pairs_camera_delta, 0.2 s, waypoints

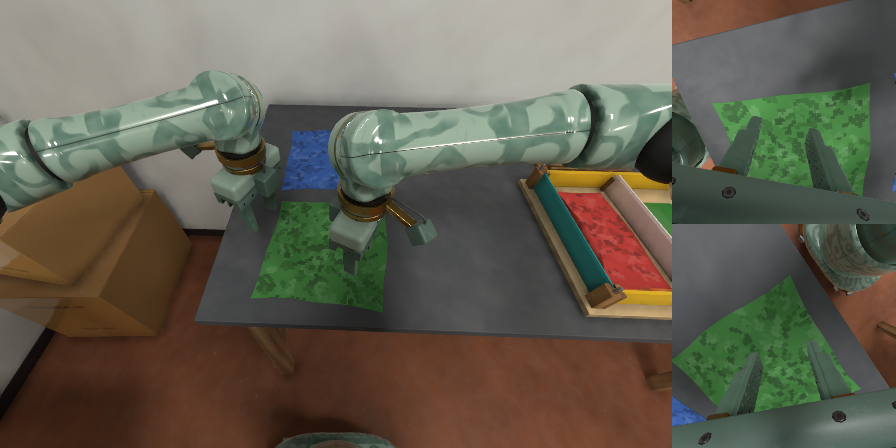R 36 49 472, 0 62 78, -46 69 -55, 46. L -137 -19 526, 0 62 79, 46 -70 55, 46. Base. Head 0 52. Camera 517, 0 -62 -79

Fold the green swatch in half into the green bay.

R: position x=+24 y=-15 z=+21 rotation rx=+0.3 ry=-5.3 rz=-7.6 | L: position x=+7 y=+7 z=+4 rotation rx=+0.0 ry=-5.7 rz=-7.3 | base forward=+0 left=+0 turn_left=+0.0
